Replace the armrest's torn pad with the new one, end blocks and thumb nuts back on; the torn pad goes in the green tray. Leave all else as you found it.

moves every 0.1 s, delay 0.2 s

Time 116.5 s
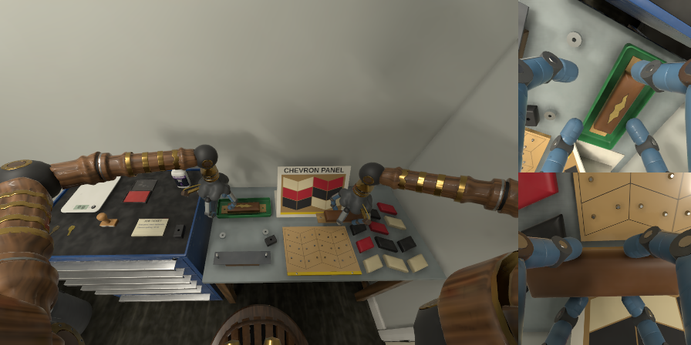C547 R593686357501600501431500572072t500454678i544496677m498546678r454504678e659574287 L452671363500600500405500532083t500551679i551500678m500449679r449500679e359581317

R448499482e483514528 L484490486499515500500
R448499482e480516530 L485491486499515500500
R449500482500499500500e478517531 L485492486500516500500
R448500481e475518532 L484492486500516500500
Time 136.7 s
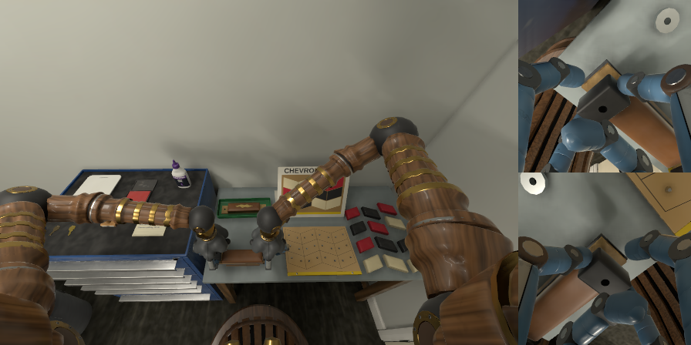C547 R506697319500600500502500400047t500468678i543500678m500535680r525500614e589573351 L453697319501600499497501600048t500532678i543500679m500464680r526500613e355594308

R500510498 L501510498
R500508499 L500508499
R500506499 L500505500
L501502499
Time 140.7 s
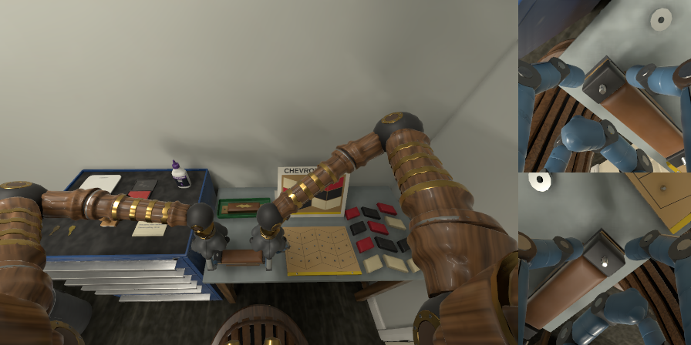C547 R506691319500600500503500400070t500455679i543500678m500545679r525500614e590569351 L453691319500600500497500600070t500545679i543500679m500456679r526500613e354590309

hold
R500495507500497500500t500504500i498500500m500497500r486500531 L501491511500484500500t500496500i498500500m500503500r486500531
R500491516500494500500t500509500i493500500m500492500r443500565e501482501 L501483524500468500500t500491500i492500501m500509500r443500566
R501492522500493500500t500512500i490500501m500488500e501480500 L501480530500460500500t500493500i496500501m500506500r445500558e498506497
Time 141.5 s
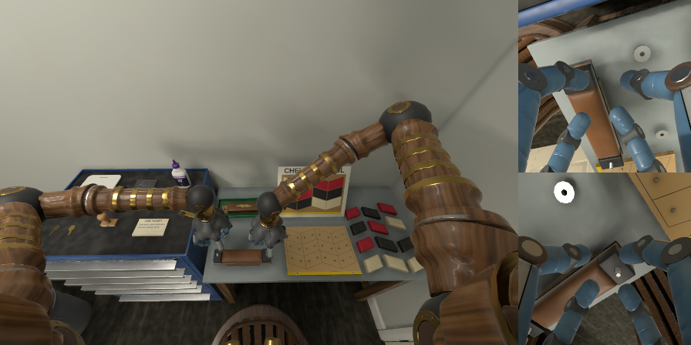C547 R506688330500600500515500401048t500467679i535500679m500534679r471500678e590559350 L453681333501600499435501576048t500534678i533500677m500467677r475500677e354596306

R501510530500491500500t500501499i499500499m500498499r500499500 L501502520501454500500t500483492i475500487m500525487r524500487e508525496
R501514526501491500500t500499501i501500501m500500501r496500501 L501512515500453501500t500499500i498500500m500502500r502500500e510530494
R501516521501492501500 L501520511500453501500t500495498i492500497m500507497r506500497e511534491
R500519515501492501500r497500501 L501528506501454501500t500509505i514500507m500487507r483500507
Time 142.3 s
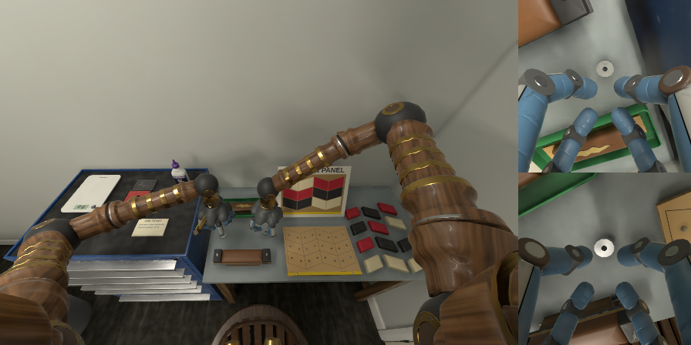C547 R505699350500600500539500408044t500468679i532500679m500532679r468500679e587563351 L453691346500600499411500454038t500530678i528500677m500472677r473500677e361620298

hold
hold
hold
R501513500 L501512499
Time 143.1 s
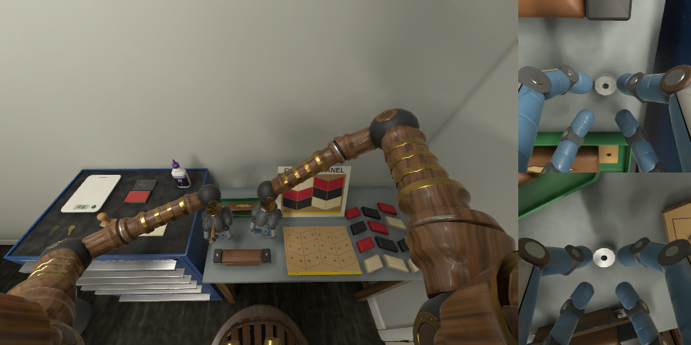C547 R506705351501600499540499408044t500468679i532500679m500532679r468500679e586568352 L453705346501600500431500428043t500532679i532500678m500469678r468500679e365631291

R501511499 L501511499
R500505499 L500504498
hold
hold
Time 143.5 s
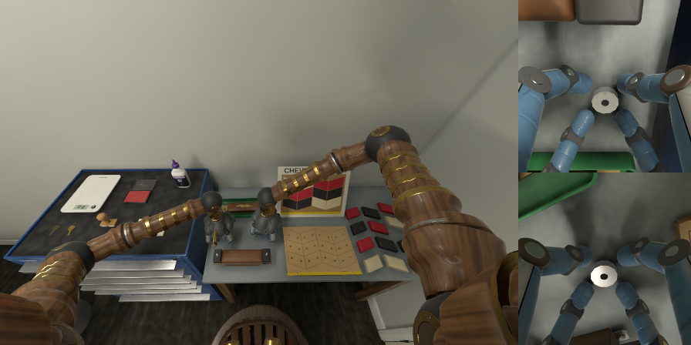C547 R506714351500600499540499408043t500469679i532500679m500532679r468500679e587579350 L453715346500600499431500428043t500532679i532500678m500469678r468500679e366634289

L501500500
Rt500503500i497500500m500497500r502500500 Lt500497500i498500500m500502500r502500500
Rt500508500i492500500m500492500r508500500 Lt500492500i492500500m500507500r508500500
Rt500512500i488500500m500488500r512500500 Lt500488500i489500500m500511500r512500500
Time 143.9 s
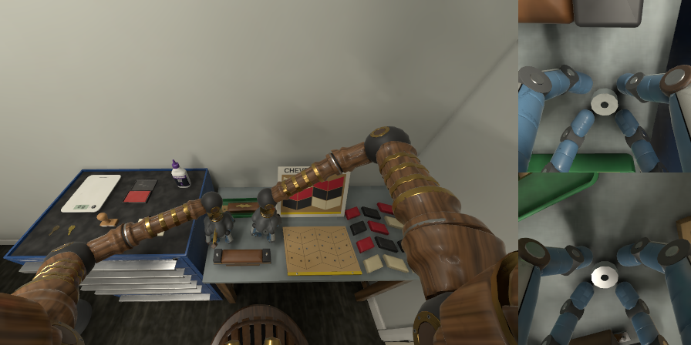C547 R506714351500600500540500408043t500469679i532500679m500532679r468500679e587580350 L453715347501600499431500428043t500532679i532500679m500469678r469500679e366634290

Rt500502499i497500499m500497499r503500499 Lt500495500i495500500m500505500r505500500
Rt500507497i489500495m500489495r511500495 Lt500495497i492500496m500508496r508500496
Rt500511494i483500491m500483491r516500491 Lt500491494i486500492m500515492r514500492
R501498499t500513494i482500491m500482491r518500491 L501497499500499500500t500487493i483500490m500518490r518500490
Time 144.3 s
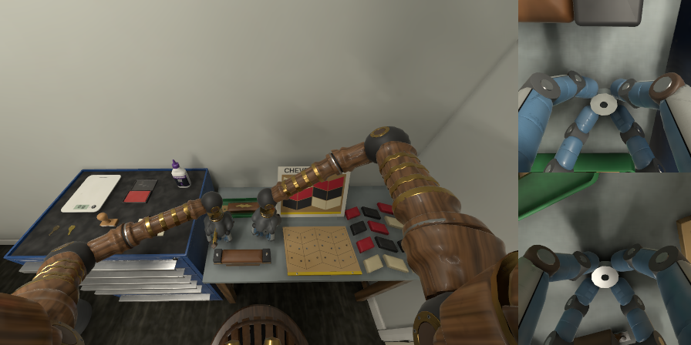C547 R506715351500600500540500408027t500477678i523500678m500524678r477500678e587579350 L453714347500600499431500428027t500523679i524500679m500476679r477500679e366634290

R501489498500498500500 L500486498500491500500i484500492r516499491
R500478498500496500500 L500475497500481500500t500489495m501516492
R500470493500492500500 L501469494500467500500
R501467487500488500500 L501469491500456501500m502516491
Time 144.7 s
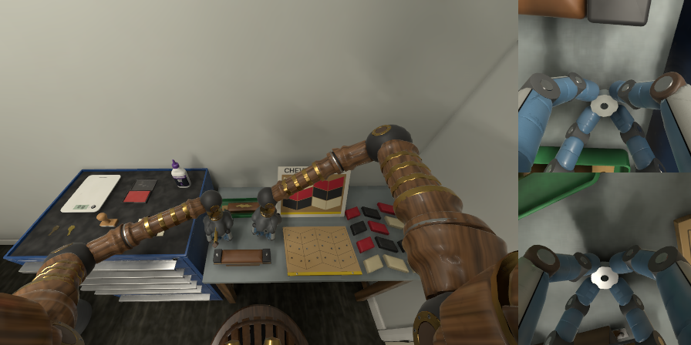C547 R506711351500600500542500409022t500479678i521500677m500521677r479500677e588578350 L453711346501600499438500421023t500521677i521500677m499478677r478501677e366634289

R500469481500485500500e500473501 L500473486500451501500i485501492e516526480
R500473474500484500500e498476502 L500477482500450501500
R500479468500485500500e497482501 L501481477499450501500e513516486
R501485465500486500500e495488501 L502485472499451501500e528534466
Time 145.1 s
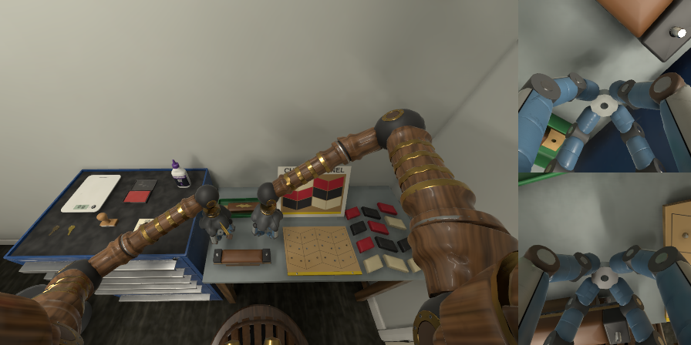C547 R505698345500600500558500419022t500479678i521500677m500521677r479500677e589567351 L453698342501600500501500400023t500521678i521500677m499478677r479501677e370644281

R501491465499487500500 L500490470500455501500e533539457
R500494467499489500500 L502493467500456501500e517522468
R500496468499491499500 L501495467499459501500e496503484
R500497470500491499500 L500497468499460501500e489497488
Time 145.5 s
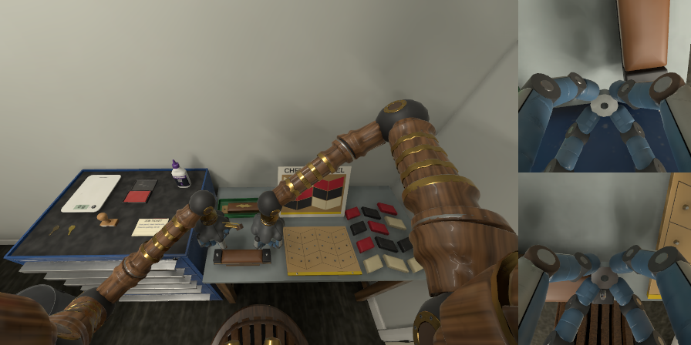C547 R506692330500600500574501433022t500479678i521500677m500521677r479500677e588561351 L453692330501600500567499425023t500521678i521500677m499478677r479501677e380657266

R500498478500493500500 L500498475499468500500t500489494i485502492m502516492r516498492e492497490
R500499489 L501499487499485500500e497498497
R501500497
R501500500499500500500
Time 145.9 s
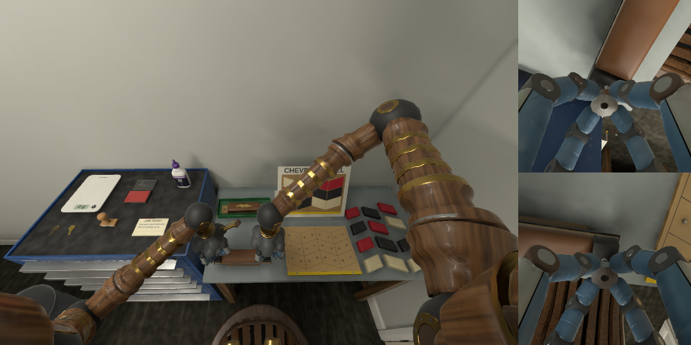C547 R506691319500600500581500442022t500479678i521500677m500521677r479500677e584562353 L453691319501600500595499469023t500521678i521500677m499478677r479500677e377657258

hold
hold
R501502499 L500502498e496497503
R501504499 L500504498e492493505
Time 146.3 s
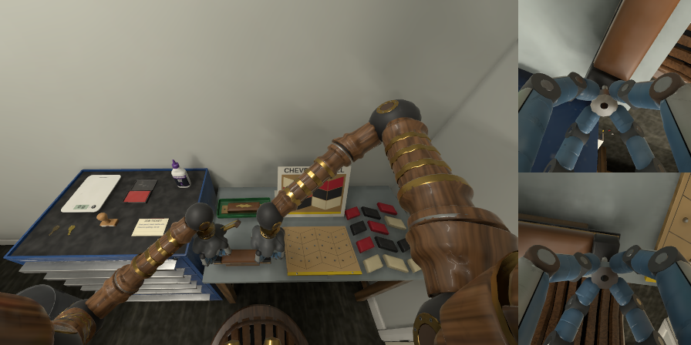C547 R505691319500600500581500442022t500479678i521500677m500521677r479500677e584561352 L453691319500600499595499469023t500521678i521500677m499478678r479500678e376657258

R500505499 L500505499e490492506
R500505499 L500505499e490492506
R500506499 L500505498e491492506
R500505499 L500505499e491491506
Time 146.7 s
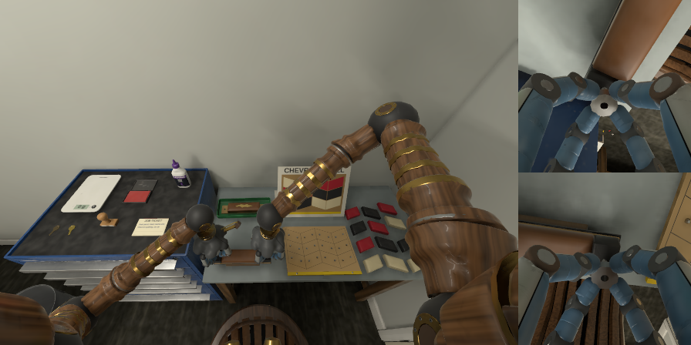C547 R505694319500600499581500442022t500479678i521500677m500521677r479500677e584563352 L453694318500600499595500469023t500521678i521500677m499478678r479500678e372654260

R501505498 L501505499e492491507
R501505499r516501492 L501505499e492492507
hold
R501500499
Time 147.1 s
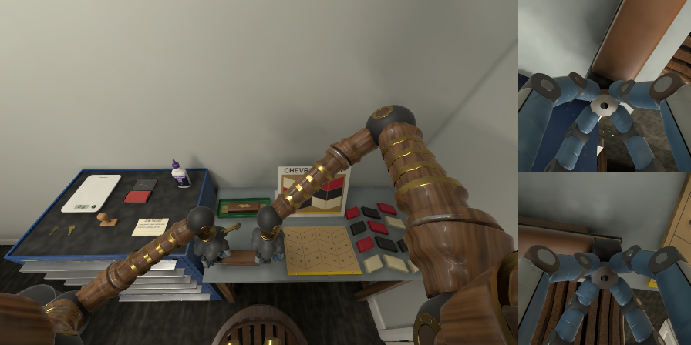C547 R505696319500600499581500442022t500480678i521500677m500521677r479500677e583566353 L453696318500600499595500469023t500521678i521500677m499478678r479500678e369650263

hold
hold
R501501499501508500500 L501500499500508500500e489487513
R501501499501518500500 L501500499500518500500e479472526
R501501499500532500500 L501500499500532500500i486503492m502517491
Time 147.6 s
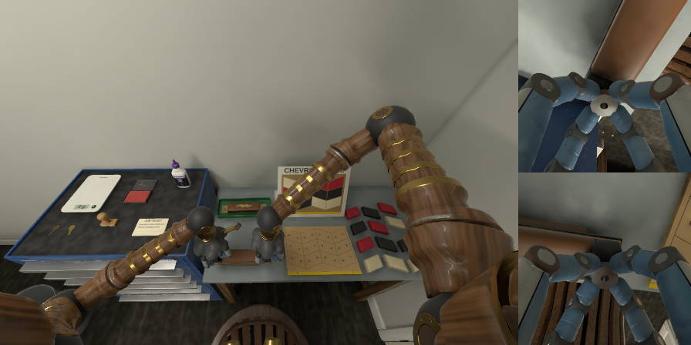C547 R505696319500600500581500442022t500480678i521500677m500521678r479500677e583566353 L453696318500600499595499469023t500521678i521500677m500478678r479500678e368649263

R501501499500545500500 L501500499500545499500e478462533
R501501499500551500500 L501500499500551499500
R501501499500552500500 L501500499500551499500
R501501499500548500500 L501500499500547499500
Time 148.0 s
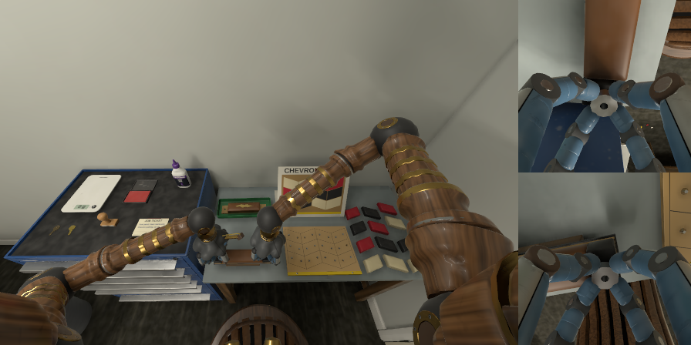C547 R505696319500600500547500412022t500480678i521500677m501521678r479501677e590575350 L453696318500600500571500429023t500521678i521500677m499478678r479500678e359635276

R501501499500544500500 L501500499500543500500e494473522
R500501499501544500500 L501500499500544500500
R500501499501548500500 L501500499500548499500
R501501499500551500500e515536481 L501500499500550499500
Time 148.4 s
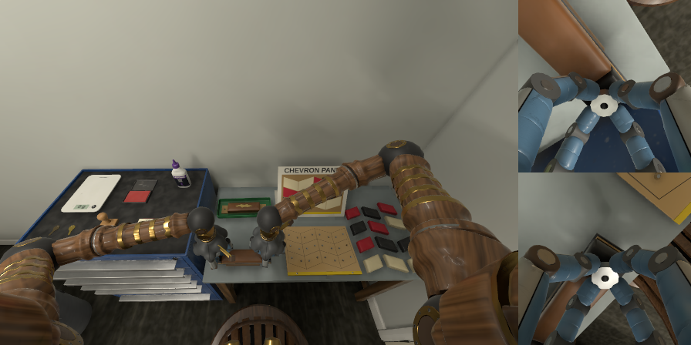C547 R506696319500600500468500405022t500480678i521500677m501521678r479501677e601593343 L453696318500600500496500400023t500521678i521500677m499478678r479500678e353617291

R501501499500552500500 L501500499500551500500
R500501499500553500500 L501500499500551500500
R500501499500553500500 L502500499499551500500
R500501499501552500500 L502500499499551499500e512459530
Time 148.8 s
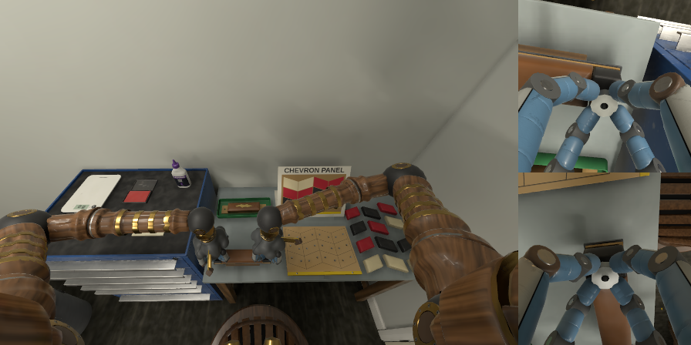C547 R506696319500600500416500446022t500480678i521500677m501521678r479501677e606605336 L453696318500600500435500424023t500521678i521500677m499478678r479501678e353604301

R500501499501552500500 L501500499500551499500
R500501499500552500500e502537472 L501500498500552499500
R500501499500552500500 L501500498500552500500i487502493r516497491
R500501499501552500500 L501500499500551500500
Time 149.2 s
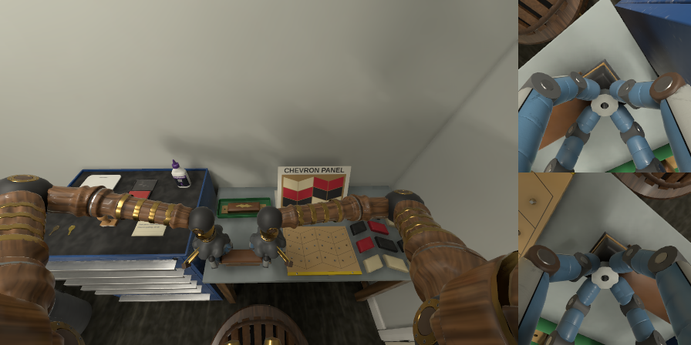C547 R505696319500600500405500532022t500479678i521500677m501521678r479501677e609626321 L453696318500600500400500503023t500521678i521501677m499479677r479501678e359582316

R500501499501552500500 L501500498500551500500e523463524
R500501499500552500500 L501500498500551499500
R500501499500553500500i484501491m499483491r515499491 L501500498499551500500
R500501499501553499500 L501500498499551500500
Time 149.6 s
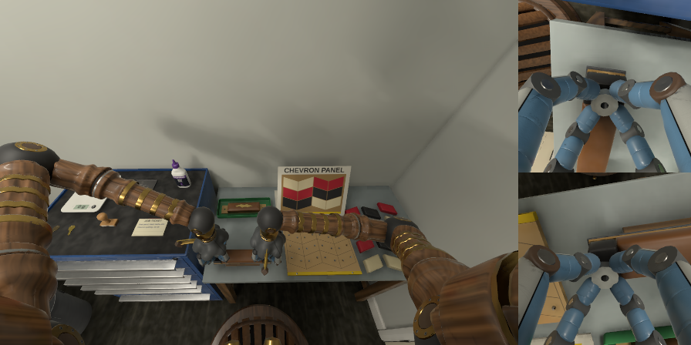C547 R505696319500600500448500585022t500479678i521500677m501521677r479500677e608639309 L453696318500600500426500567023t500521678i522501677m500479677r479501677e366569324

R500501499501552499500e480532461 L501500498500551500500e534467519
R500501499501551500500 L500500498500550500500
R501501499500549500500e480524467 L500500499500549500500
R501501499500548499500e487513483 L501500499500547500500
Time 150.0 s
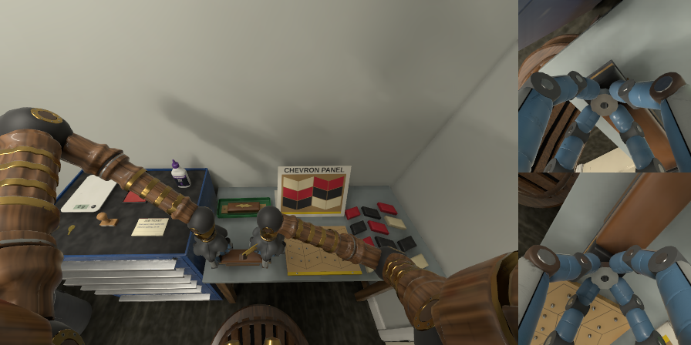C547 R505696319500600500534500594022t500479678i521500677m500521677r479500677e599659287 L453696318500600500505500600023t500521678i522501677m500479677r479501677e383551335

R500501499501548499500e495503496 L501500499500546500500e525483509
R500501499501543499500e499500501 L500500499499542500500e510494503
R500501499500525500500 L500500499499525500500
R500501499500508500500e500500501 Lt499488493i486502493r515498492
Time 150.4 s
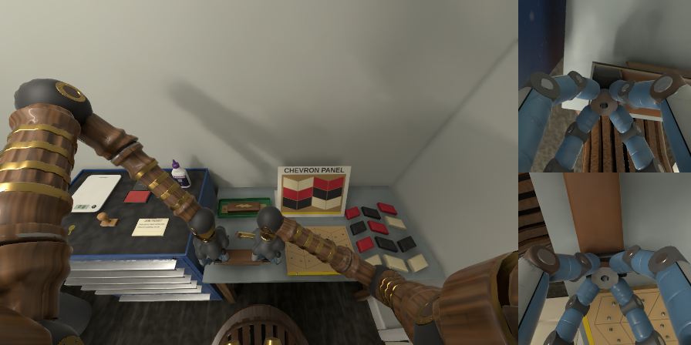C547 R505697319500600500584500555022t500479678i521500677m500521677r479500677e595662282 L453697318500600500564500577023t500521678i522501677m500479677r479500677e393544338

hold
hold
R501500499500498500500t500508496i489501495m500488494r511500495e504496506 L501500499500498500500t500492496i490501496m501511494r510499495e492506498
R501500499500496500500t500502499i497500499m500496499r503500499e507492511 L501500499500496500500t500498499i497500499m500503499r503500499e486509496
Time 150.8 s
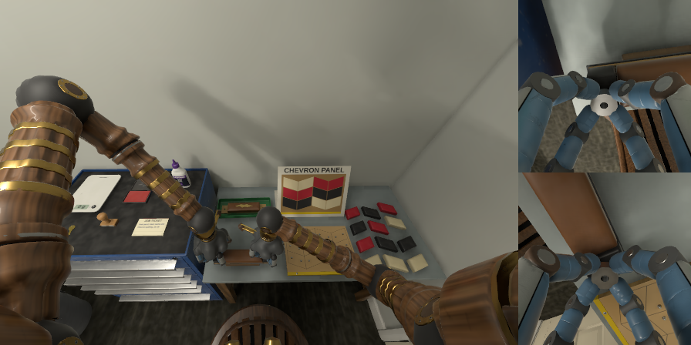C547 R505696319500600500594500535022t500480678i521500677m500521677r479500677e595662283 L453696318500600499579500561023t500521678i522501677m501479677r479500677e394543339

R501500499500496500500t500499500i501500500m500501500r499500500e506493510 L500499499500495500500t500501500i501500500m499500500r499500500
R501500499500496500500t500499500m500501500r499500500 L500499499501495500500t500501500m500499500r499500500
R501499499500495500500t500498499i502500499m501502499r499500499 L500499499501495500500t500502499i502500499m500499499r499500499
R500499499500492500500t500498500i502500500m500502500r498501500 L500499499500492500500i502500499m500498499r498500499
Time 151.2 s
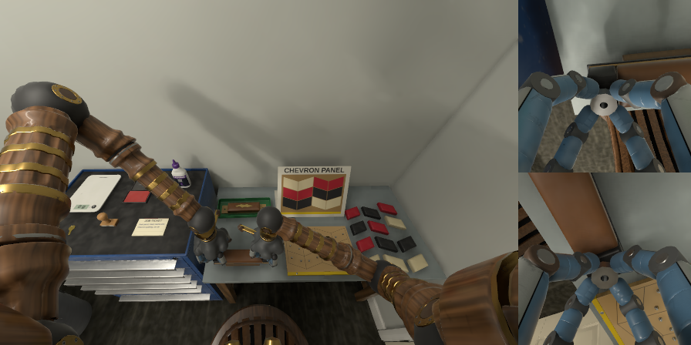C547 R505696319500600500592500539024t500478678i522501678m500522678r478499678e598660286 L453696318500600499576500565026t500522678i523501678m501477678r478500678e390545337

R500499499500475500500t500497500i504500500m500504500r496501500 L501499499500476500500t500503500i503500500m499497500r497501500
R500499499500457500500t500497500i503500500 L500499499500458500500
R501499500500449500500t500497501i503500501m500503501r497500501e520464542 L500500499500449500500m500499500
R500500500499448500500t500497501m500503501r498500501 L500500499500448500500t500501500m500499500r499500500
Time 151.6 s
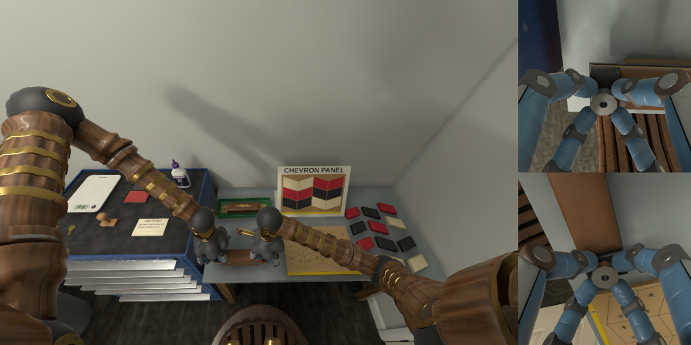C547 R505696319500600500582500557030t500475678i525501677m500525678r476500677e600657290 L453696319500600500561500579031t500525677i526501677m501474678r476500677e385549336

R500500499499448501500i502499501r498500501 L500500498500449500500t500502501i501499501m500498501r498499501
R501499499499448501500e511460538 L500500498500449500500t500502501i502499501r497499501
R501498499499448500500 L501500499500448500500t500502501
R500499499499448500500r499500500 L501500499500448501500m500499500
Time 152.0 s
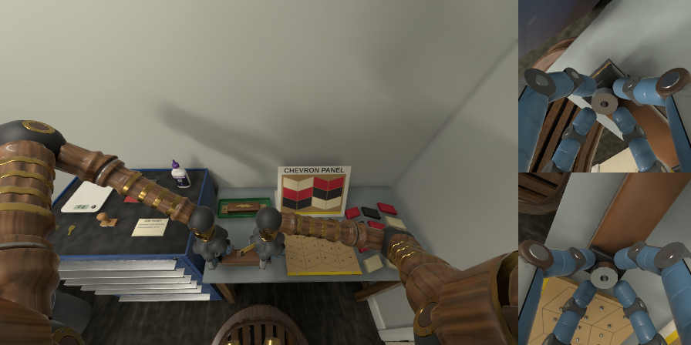C547 R505696319501600500517500599037t500472679i528500678m500528679r473500678e607641308 L453696318500600499487501599034t500527678i527501678m500473678r474500678e370563327

R500500499499449501500i501500500e502459531 L500500499501449501500e483535479
R501500499499449501500 L500500499501449501500
R501499500500449501500 L501500499500448500500
R501499499500448500500 L501500499500448500500
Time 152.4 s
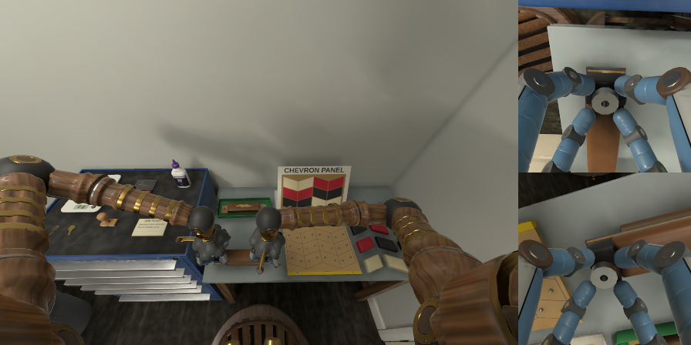C547 R505696319501600500441500581038t500471679i529500679m500529679r471500678e609623324 L453696318500600499420501560038t500529679i529500678m500471679r471500679e360580317

R501499499499448500500e491459526 L501500499500449501500
R500499499499449500500 L500500499500449501500
R500499499499449500500 L500500499500449501500e496538474
R501499500500448500500 L501500499501449501500
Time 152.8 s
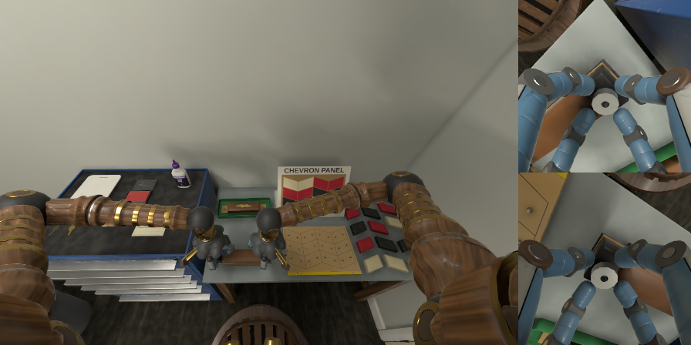C547 R505696319500600501401500514038t500471679i529500679m500529679r471500678e606606336 L453696318501600499401500484038t500529679i529500678m500471679r471500679e354598305

R501499500500448500500e485461518 L501500499501448501500
R501499499499449500500 L501500499500448500500
R501499499499449500500 L501500499500449500500
R501500499499449500500e479465513 L501500499500449501500
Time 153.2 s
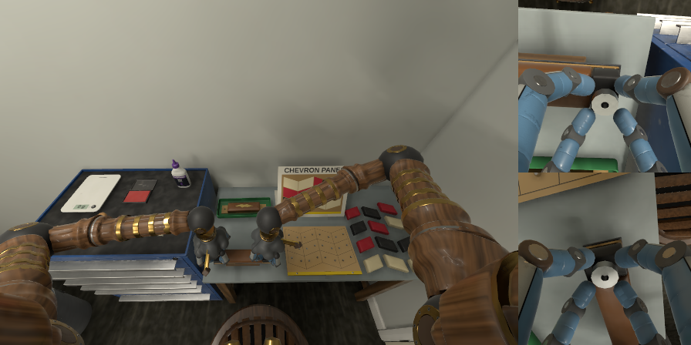C547 R505696319500600501421501439038t500471679i529500679m500529679r471500678e599589344 L453696318500600499443500418038t500529679i529500678m500471679r471500679e353615292

R501499499500448500500 L501499498500449501500
R501499499500448500500 L501499499501449501500e518538470
R500499499499449500500 L501500499501448501500
R501499499499449500500e474466507 L501500499500448501500
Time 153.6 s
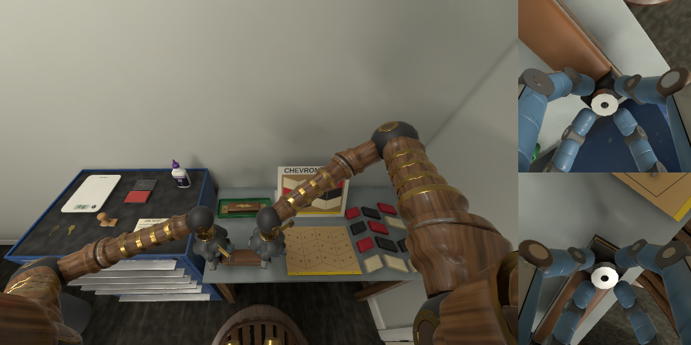C547 R506696319501600500499500400038t500471679i529500679m500529679r471500678e586570351 L453696318501600499528499404038t500529679i529500678m500471679r471500679e360638273

R501499499500449501500 L501500499500449501500
R500499499500452501500 L501500499500453501500
R501500499500470500500 L501500499500471501500e519521487
R501499500 L501499499500490501500
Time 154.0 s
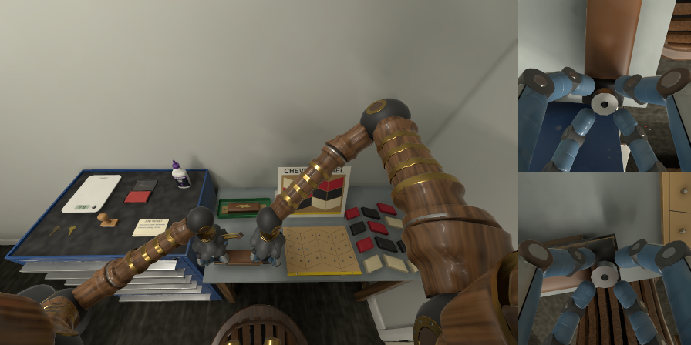C547 R506697319500600500563500423038t500471679i529500679m500529679r471500678e577560354 L453697318501600499584499445038t500529679i529500678m500471679r471500679e369651261

hold
hold
R501500499500500500500t500503500i498500500m500497500r502500500 Lt500497500i498500500m500502500r502500500e496496505
R501500498500499500500t500505500i492500500m500492500r507500500e506505500 L501500499501499500500t500492500i493500500m500508500r508500500e494494507
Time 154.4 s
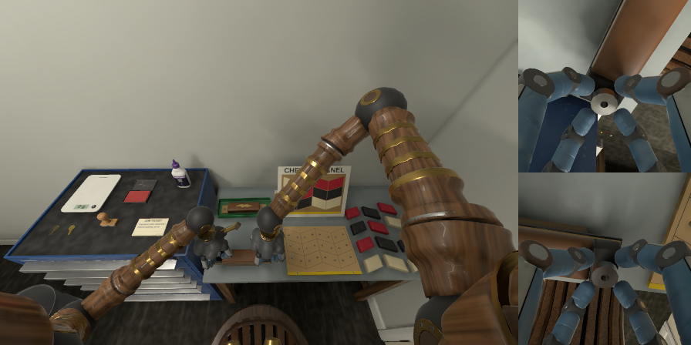C547 R505696319500600500581500442038t500471679i529500679m500529679r471500678e573555354 L453696318501600499595499469038t500529679i529500678m500471679r471500679e374655258

R501500498500498500500t500505500i490500500m500495500r510500500e505507499 Lt500495500i490500500m500510500r510500500
Rt500505500i495500500m500495500r504500500 L500499499500499500500t500495500i495500500m500505500r505500500
R500499500500499500500t500505500i500501500m500495500r505500500 L500499499500498500500t500496500i495500500m500501500r501500500
R500499499500498500500t500503498i494500497m500495497r505500497 Lt500495497i494499496m500507496r507500496
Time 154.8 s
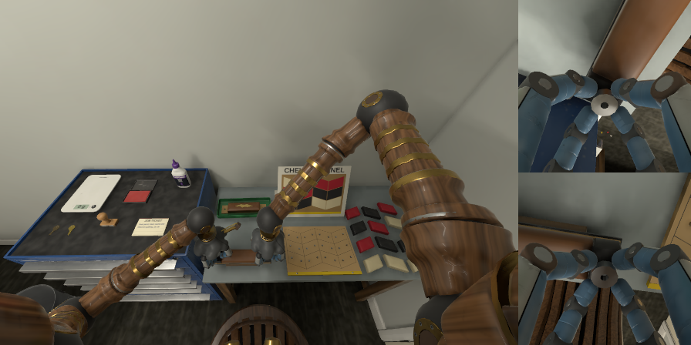C547 R506696319500600500582500443028t500476679i524500679m500524679r477500679e574556354 L453696319501600500595499470026t500523679i523500679m500477679r477500679e372654259

Rt500507495i486500493m500488493r513499493 L501500499500499500500t500491494i487499492m500514492r515500492
R501500499500503500500t500510493i481500490m500483490r517499490 L500500499500502500500m499514492
R501499499500522500500i483500491r516500491 L500499499500522500500t500492496m499513493
R501499499500542500500t500510495r516500491 L501499499500543500500r513500493e474468530
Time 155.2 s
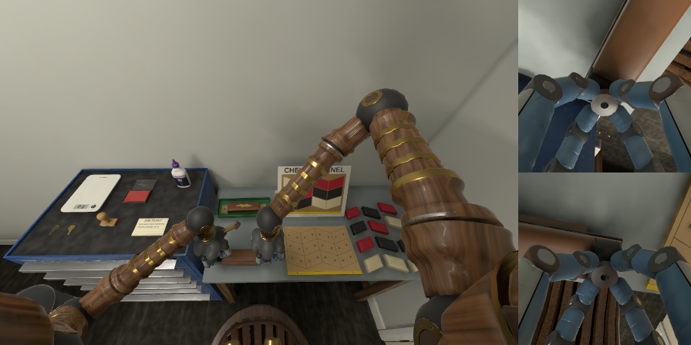C547 R505696319500600500583500445024t500478678i522500679m500522678r479500678e574556354 L453696318501600500596499472023t500521678i521500678m501479678r479499679e372654259

R501499499500552500500i482500490r517500490 L501499499500552500500t500491496i486500493m500514493r514499493
R501499499501554500500t500511494m501483490r518500489 L501499499500554500500t500489495i484500492m500516492r517499491
R501499499501553500500r518500490 L501498499500554499500t500488494i483500491m500518491r518499490
R501499499501553500500i482499490 L500499499500554499500m500518490
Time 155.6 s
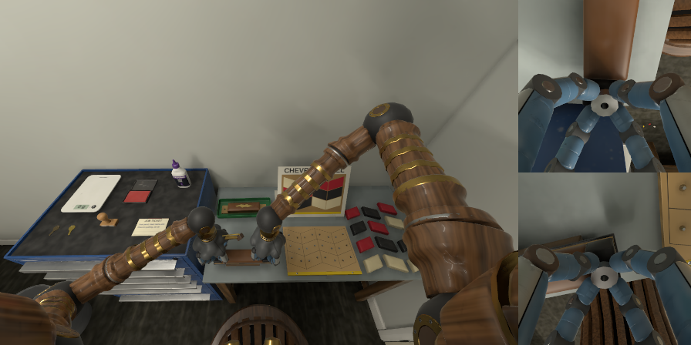C547 R506697319501600499533499406023t500478678i521500678m500521678r479500678e586570351 L453697318500600499561500420022t500521678i521500678m500479678r479500678e361639273

R501498499501553500500e523532488 L500499499500554499500e483455536
R501498499500553500500 L501499499500554499500
R501499499500553500500 L501499499500554499500
R501499499501553500500 L501498499500554499500
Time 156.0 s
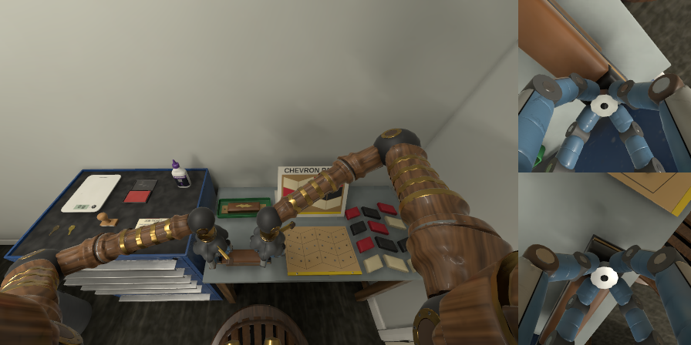C547 R506696319500600500463500407023t500478678i521500678m500521678r479500678e595582348 L453696318500600500493500400022t500520678i521500678m500479678r479500678e355625285

R501498499501553500500e517535482 L501499499500553500500
R501499499501553500500 L501499499500553500500
R501499499501553500500 L501499499500553499500e505455531
R501498499500553500500 L501499499500553499500
